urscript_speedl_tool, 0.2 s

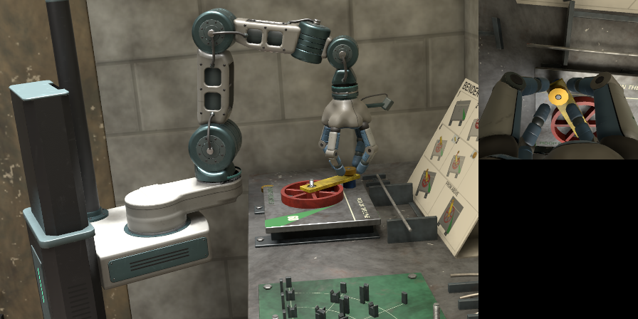R 213 470 1552, 0 100 0, -66 0 -75, 46, tips 0 -32 157, 32 0 157, 0 32 157, -33 0 157. Base. Camera 572, -2 27 96, 100 9 0

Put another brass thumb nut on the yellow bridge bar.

speedl(in_tool([-0.059, 0.001, -0.073, 0.00, 0.00, -0.50]), a=5)
rq_move(182)
set_thumb([0.000, 0.000, 0.000])
set_index([0.000, 0.000, 0.000])
set_middle([0.000, 0.000, 0.000])
set_ring([0.000, 0.000, 0.000])
set_base([0.000, 0.000, 0.00])
